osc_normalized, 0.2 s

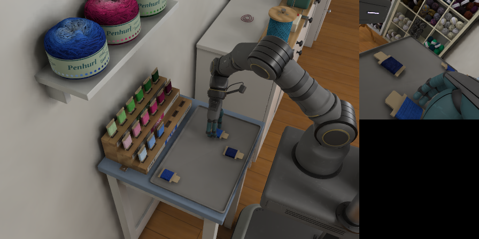R 389 -29 23, -18 5 -98, 5 100 4, 36, tips 12 15 105, 18 63 105, 3 64 105. Base. Camera 184 726 922, 28 -61 -74, -91 -42 0

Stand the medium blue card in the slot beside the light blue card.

[-0.001, 0.001, -0.023, 0.000, 0.000, 0.000, 0.28, 0.000, 0.000, 0.000, 0.000, -0.007, 0.000, 0.000, -0.007, 0.000, 0.000, 0.000, 0.000]
